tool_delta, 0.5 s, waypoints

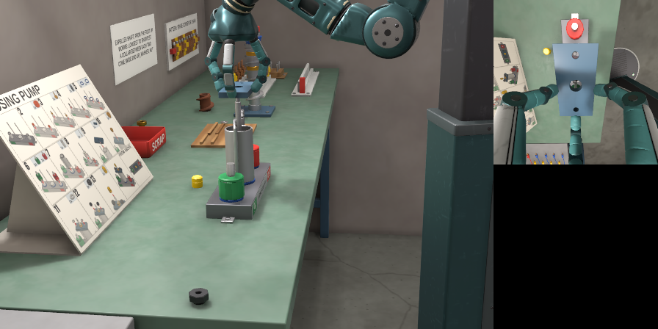R -30 241 1314, 0 100 0, 76 0 -65, 60, tips 0 -39 152, 34 20 152, -32 18 152. Base. Camera 477, -1 29 96, 100 3 0

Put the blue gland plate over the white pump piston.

R498499524500500500486t501519495i482480492m510493497 B500500500
